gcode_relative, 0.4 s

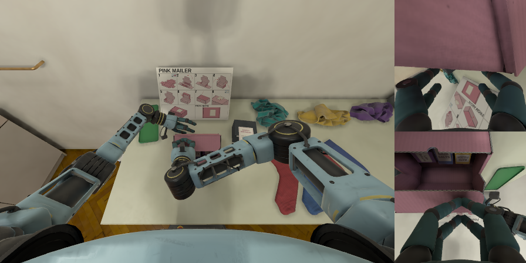R 418 51 966, 83 3 -55, -3 100 0, 0, tips 19 -2 130, 19 7 130, -19 7 130, -19 -3 130. L 558 44 886, 3 -84 -54, 42 50 -76, 73, tips 19 45 131, 19 -44 131, -19 -45 131, -19 44 132. Base. Head 0 54. Camera 126 1 1466, 58 0 -81, 0 -100 0

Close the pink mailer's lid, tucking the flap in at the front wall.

T1 G91 G1 X-2.9 Y0.8 Z-24.4 A0.1 B-9.1 C-1.5 S0.0
T2 G91 G1 X-6.0 Y-0.5 Z-1.4 A1.0 B-4.1 C-4.7 S73.4
